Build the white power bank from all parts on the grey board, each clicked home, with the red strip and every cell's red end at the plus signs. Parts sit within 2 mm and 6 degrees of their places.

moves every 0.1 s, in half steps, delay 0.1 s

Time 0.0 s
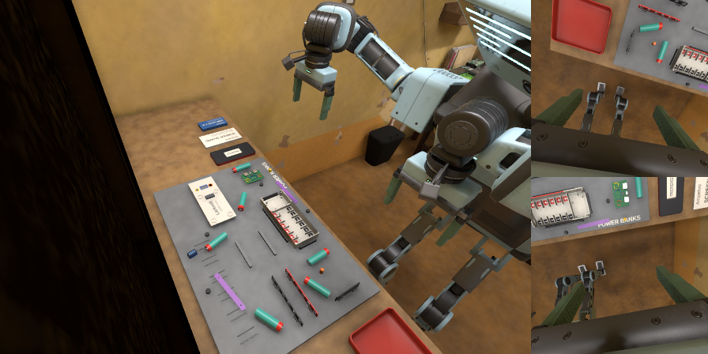C542 R537603440500600500443500582110e575568503 L578608342500600500444500583110e631564287

hold
B501499500
B502495499
B504490498
B507486497
B509481497
B511477496
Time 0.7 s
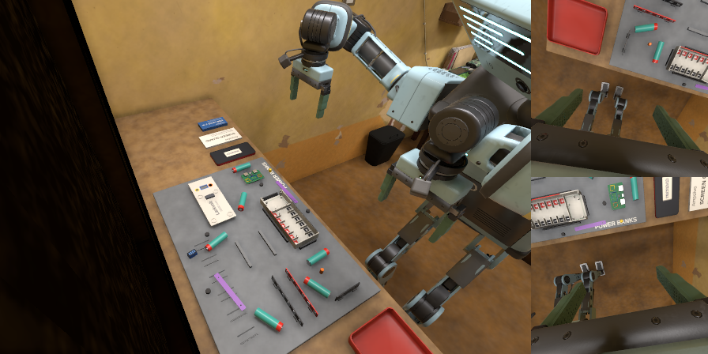C542 R534603442500600500444500583110e572568506 L574608345500600500444500583110e627564289

B513473495
B514471495
B515468495
B517465494
B517464493
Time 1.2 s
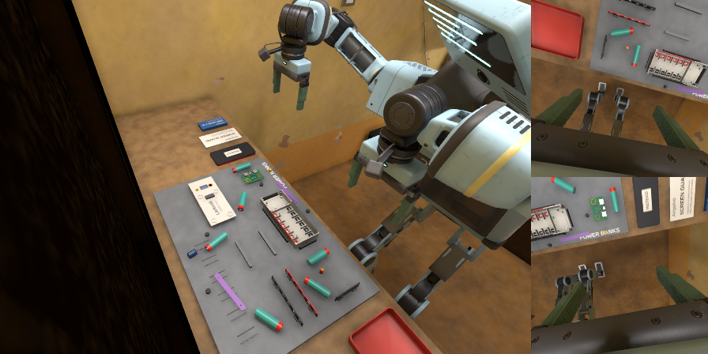C542 R520603453500600500445500584110e559569516 L559608355500600500445500584110e610564298

B517463493
B518463493
B518463493
B517464494
B516466494
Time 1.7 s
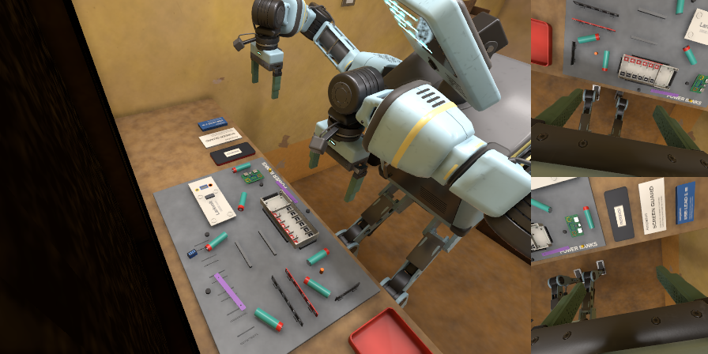C542 R502603469500600500447500585110e543569531 L539608369500600500448500585110e588564311

B515469494
B514471495
B512474496
B510478496
B509482496
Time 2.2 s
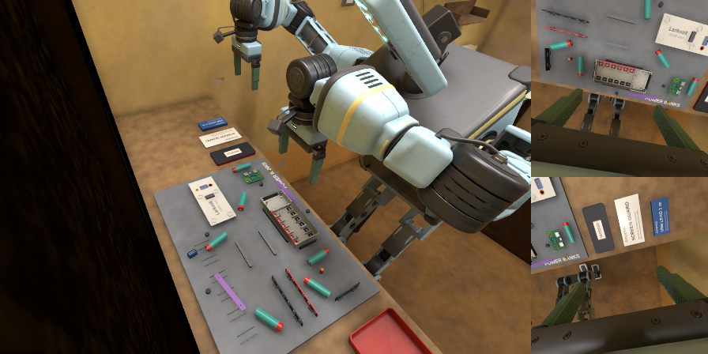C542 R487603482500600500449500586110e530569543 L522608382500600500449500586110e571564323

B507486497
B504491499
hold
hold
hold
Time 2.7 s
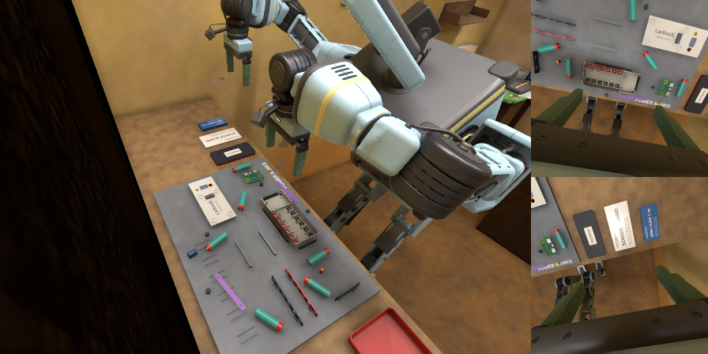C542 R482603487500600500450500586110e525569548 L515608387500600500450500587110e564564327

hold
hold
hold
hold
hold
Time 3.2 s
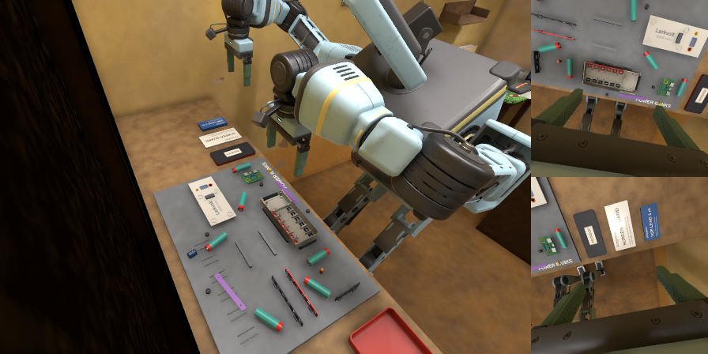C542 R482603487500600500450500586110e525568547 L516608386500600500450500587110e564564327

R500508500e500504500 L500508500e493522498
R500522500e499518498 L500524500e482558494
R499538498e497534500 L499540498e478582495
R499550498502500499500e496546501 L499550498e478588495
R498548501e496548501 L500548500e482578497
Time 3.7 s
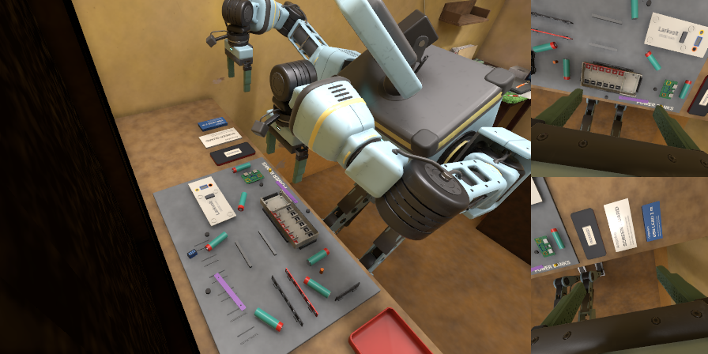C542 R482609486501600500450500586110e525573547 L516614386500600500450500587110e561575326

R498542501e498546501 L500542500e486568499
R500540500e498546501 L500540500e487564500
R502538499e498546501 L500538500e486564501
R500530500498500501500e503538500 L500530500e485560504
R501514502 Le488540507
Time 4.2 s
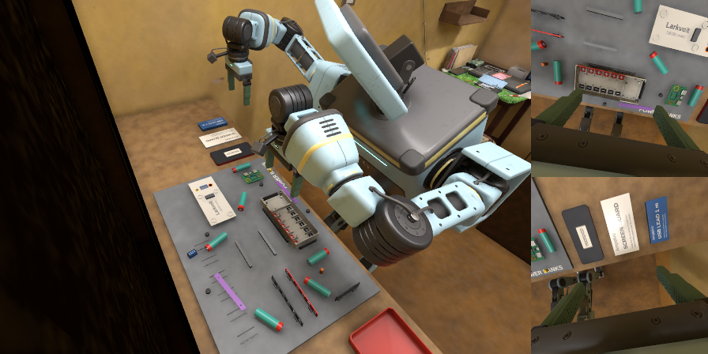C542 R482621486501600501450500587110e524586547 L516626386500600500450500587110e557595325

hold
hold
hold
L500502500
hold
hold
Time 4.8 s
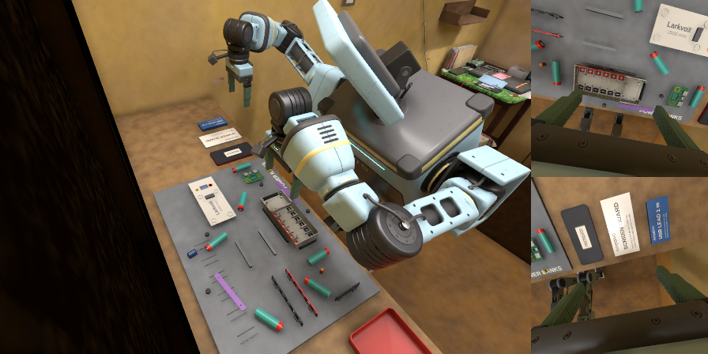C542 R482622487500600500450500587110e524588548 L516627386500600500450500587110e555600326

R500504500499502498500
R500508500496504498500
R499512498493504498500
R500516497493506498500
R499520496492508496500
R499524493491508495500
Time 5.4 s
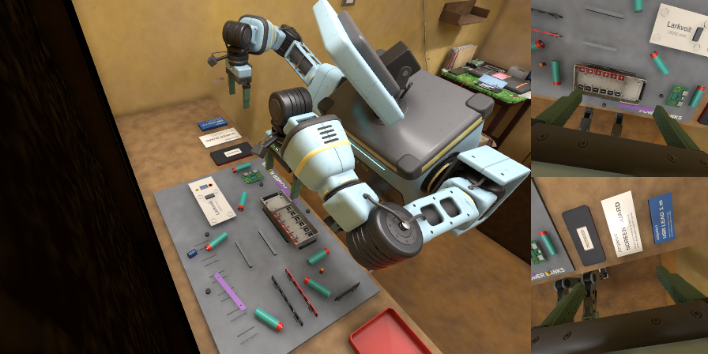C542 R482624486502600496453504588110e524593549 L516627386500600500450500587110e555600326

R498526488489508493500e490538503
R499528480488508492500e486544501
R499530473488508492500e476554496
R501530466488506492500e472552491
R502530458487504490500
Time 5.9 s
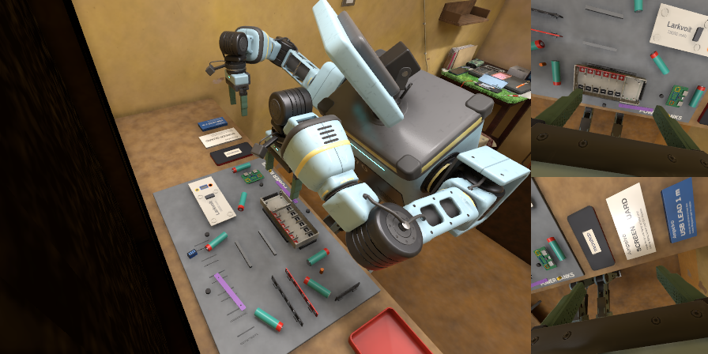C542 R482631482508599485461517591110e520604549 L516627386500600500450500587110e555600326

R502530449490502490500
R502526442491502492500e454556468
R504520435492500491500e457530466
R507514430495496494500e452520457
R511512424498494494500e448524452
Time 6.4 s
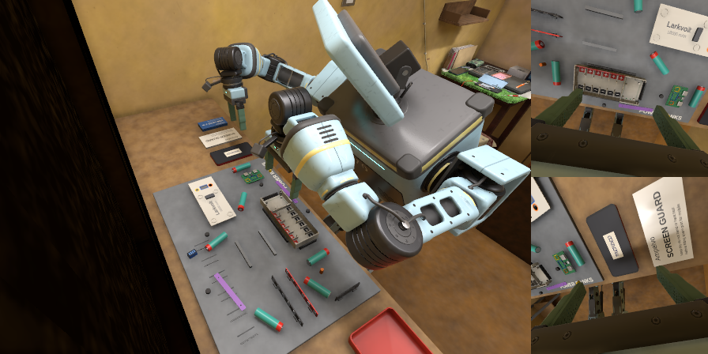C542 R483639468516596476465528589110e509618542 L516627386500600500450500587110e555600326

R515508423500492497500e447516445
R516502425502492499500e449506441
R518498426504492502500e451496437
R519496431507492505500e454490437
R522494436508492507500e458480436
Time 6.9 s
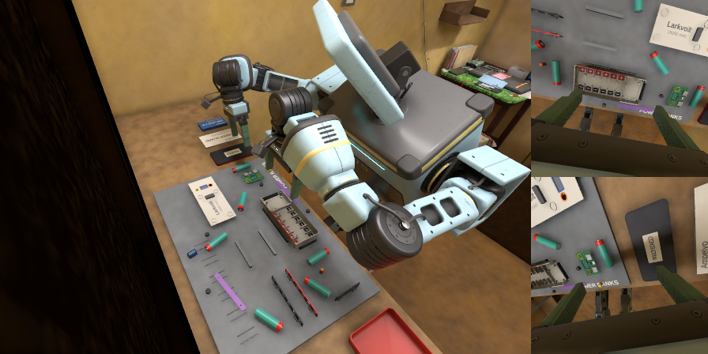C542 R487640448520596478460528587110e495621526 L516627386500600500450500587110e555600326

R522492441511492507500e464468439
R520490448510494510500e470464444
R518492455512494511500e474466446
R518494462512494511500e480464450
R515492467510496512500e485462453
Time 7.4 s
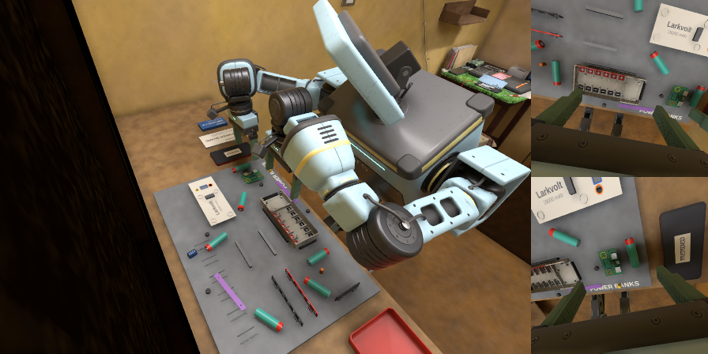C542 R492638433513599489452516586110e485613509 L516627386500600500450500587110e555600326

R513492474509498511500e490464462
R509496480509498511500e492470468
R507496484508498509500e495472471
R506496488506500508500e497480477
R504496492504500505500e498486488
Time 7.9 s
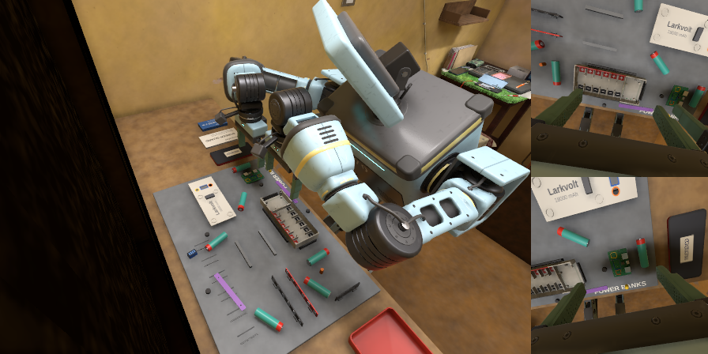C542 R495637426503600499449503586110e483604499 L516627386500600500450500587110e555600326

Re501490494
hold
hold
R500500500
hold
R500502500501500502460 L500500497500498500460
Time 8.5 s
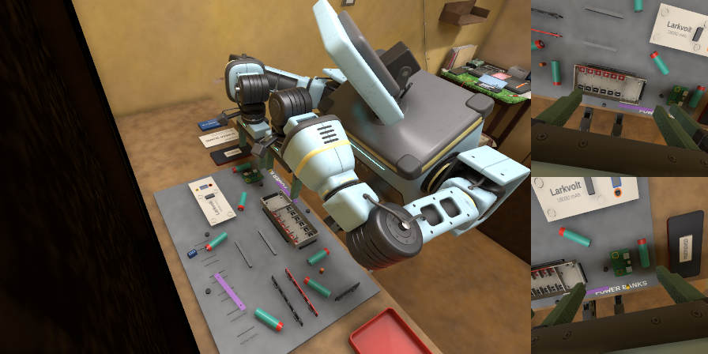C542 R496636425501600500449500586110e483602497 L516627386500600500450500587110e555600326

R500516500501500502460 L504506479500496500460e515494480
R502534499498500501460 L510512456500492500460e530482460
R502550499498500501460 L516518428500478500460e552474437
R500558500500500500472 L519524410500460500460e570462428
R500550500 L522526403500444500460e574480427
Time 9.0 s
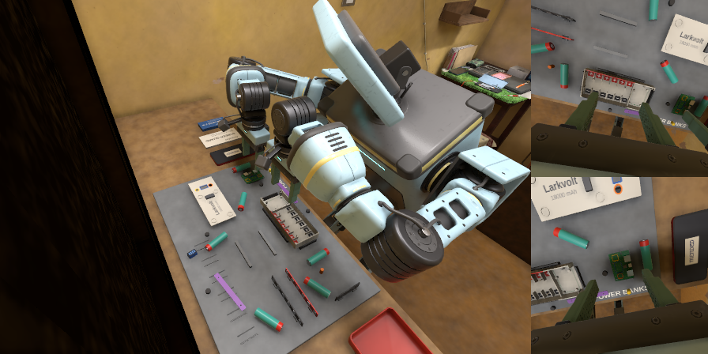C542 R496643425500600500449500586062e482605498 L518629377500600500443500582057e562597318

R500536500 L522526403500434500471e568504435
R500520500 L518528411500430500500e558512448
R500508500 L516528418499428498500e554510456
L516526428500430500500
L516528431500430500500
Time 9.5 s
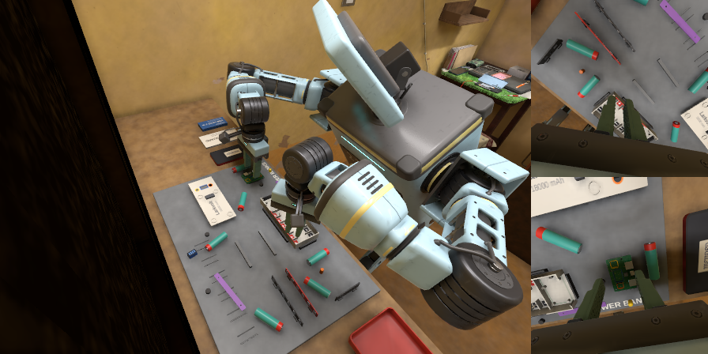C542 R496652425500600500449500586048e482609499 L523637352500600500406500535014e580596302

L515530433499428498500
L512532439500430500500
L510536446500436500500
L509538451499442498500e535510482
L508538465500458500500
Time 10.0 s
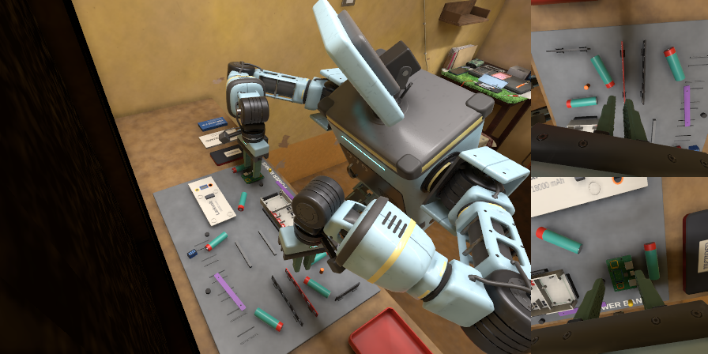C542 R496652425500600500449500586048e482609499 L527645335500600500405500470014e592601294

L505536481500474500500
L502524493
hold
L500500500
hold
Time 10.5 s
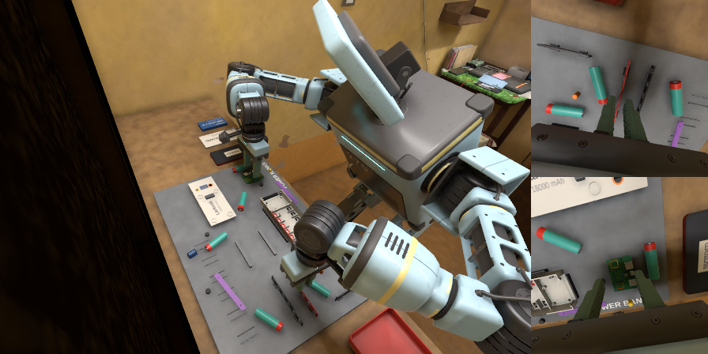C542 R496652425500600500449500586048e482609499 L528653330501600500414501450014e595603292

hold
L499510498500498500500
L497522500
L497526500498500501500
L500522500
L501514502
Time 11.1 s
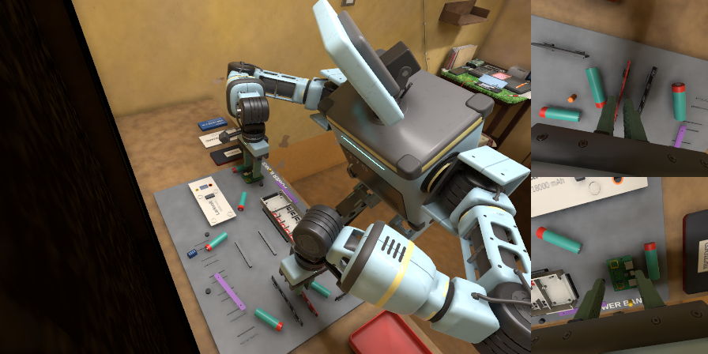C542 R496652425500600500449500586048e482609499 L528656330501600500414500449014e595605292

L500506500
L500502500
hold
L500500500500500500486
hold
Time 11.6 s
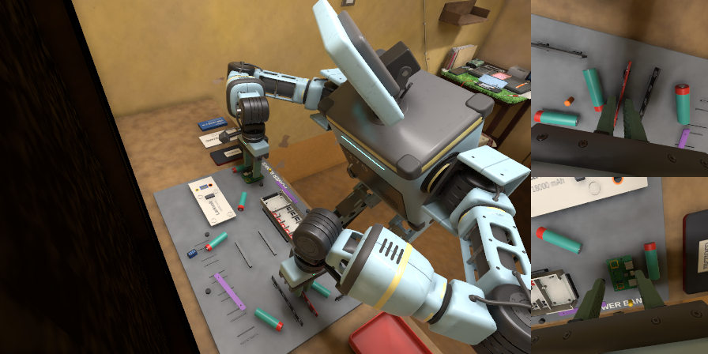C542 R496652425500600500449500586048e482609499 L528658330500600500414500449013e595606292

hold
hold
L500498500
L500480500
L499458506
L495454532
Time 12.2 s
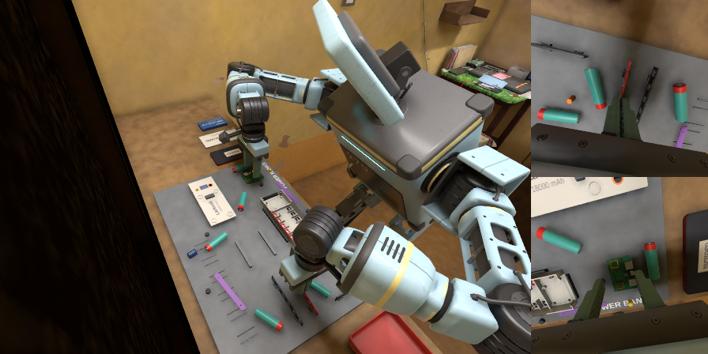C542 R496652425500600500449500586048e482609499 L528655330500600500414500449002e595605292

L488464564
L482480589e443480531
L479492604503500500500e436482539
L480500609e430488547
L480502606e431490551
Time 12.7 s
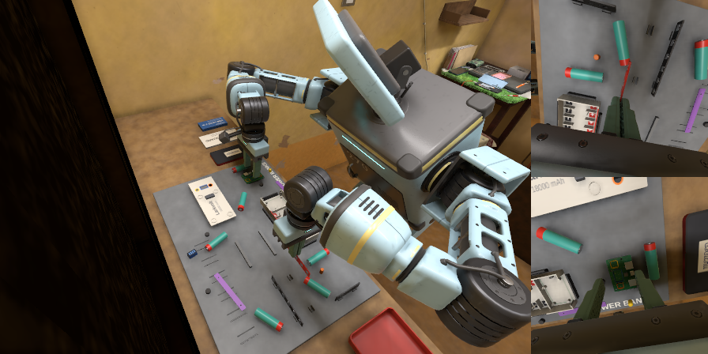C542 R496652425500600500449500586048e482608499 L524649351500600500414500449002e583600298

L481498598
L484500585
L488506561
L493512536
L497510515
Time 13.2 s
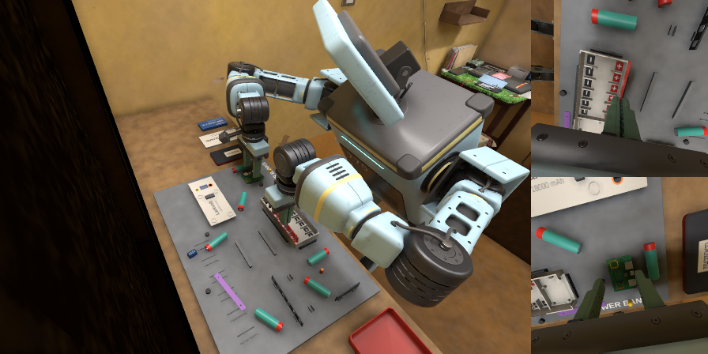C542 R496652425500600500449500586048e482609499 L520650373500600500414500449002e567598311

hold
hold
R498514504 L502508499
R497530505 L500514497
R498536504 L500516497
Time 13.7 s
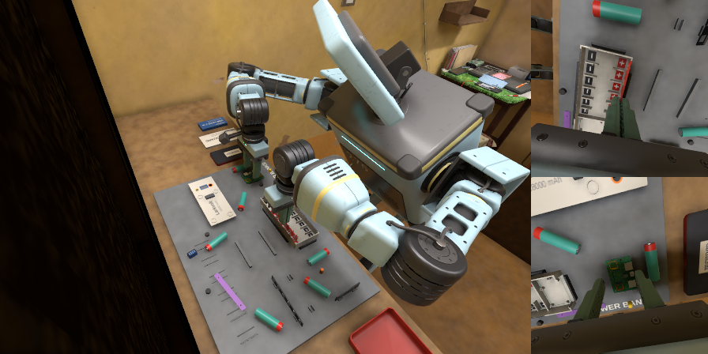C542 R496654425500600500449500586048e482609499 L520652374500600501414500449002e566599312

R500532500 L502514499
R500522500 L499512498
R500510500500502497489 L499510498
L499510498
R500500500500500500500 L500510500
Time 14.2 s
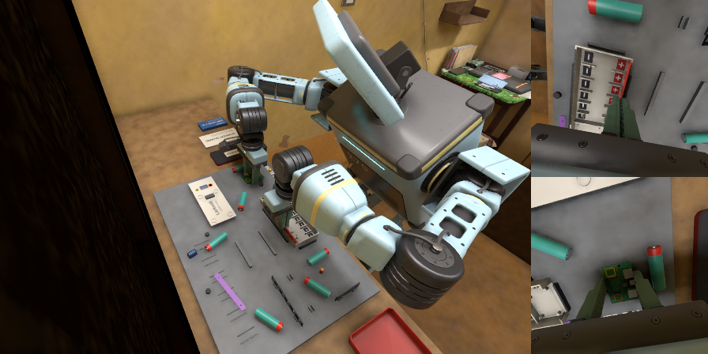C542 R495660425501600501450500586043e482613500 L519655374500600500414500449002e566601312

hold
R500500500500500500493
R500500500500500500500
hold
L500500500500500500510
L500500500500498500507
hold
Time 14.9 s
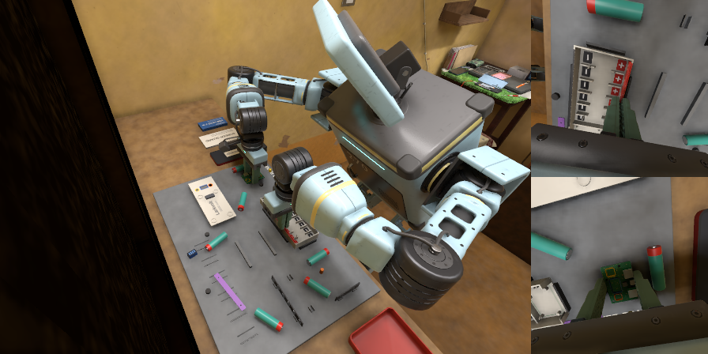C542 R495660425501600501449500586043e482613500 L519656374500600500414500449010e566602312

L496500498500500500500
L492500496
L493504498
L497508500
L500514500
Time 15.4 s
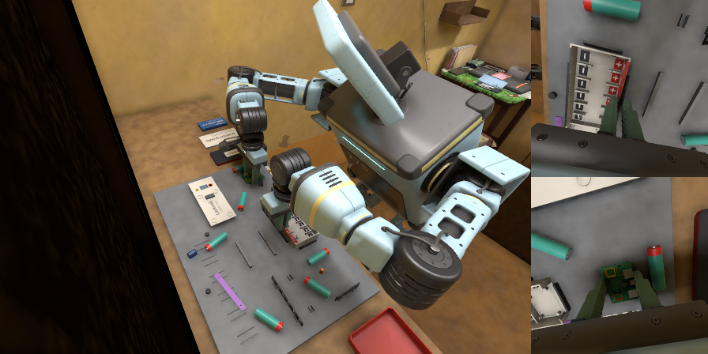C542 R495660425501600501449500586043e482613500 L518656373500600500414500449009e566602312

L500516500
L500516500
L500516500
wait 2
R499478498 L500492500
R502458493 L500472490500500500505
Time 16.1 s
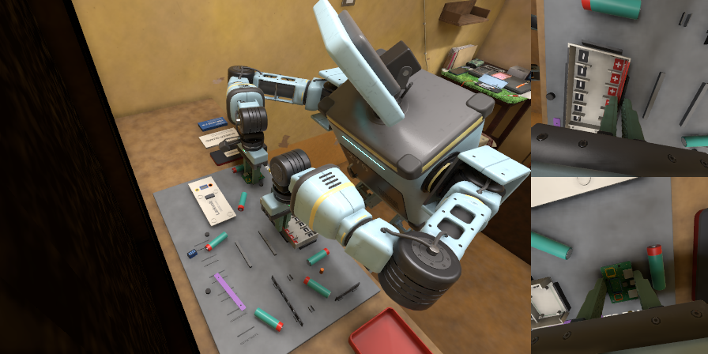C542 R496659425501600501449500586043e482613500 L518657373500600500414500449009e566602312

R522460467 L500464456
R544474436 L503472418
R556488416e486482400 L502488395e555492450
R558498409e493484393 L502496385
R553502419e501490399 L503498387
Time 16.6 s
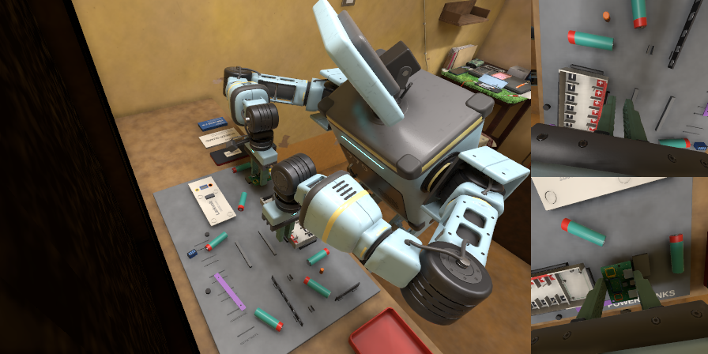C542 R503652413501600501449500586043e480608485 L518651358500600501414500449014e575600304

R547502431e504494417 L503500389
R533506452 L502502398
R519510472 L501502412
R507508489 L501504440
R500504497 L501508463
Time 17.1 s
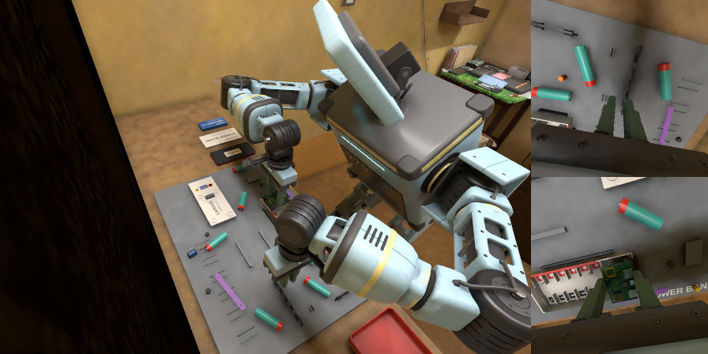C542 R514653397501600501449499586043e481607465 L519651329500600501414500449014e588602295

L501506482
hold
hold
L501500502499500498500
hold
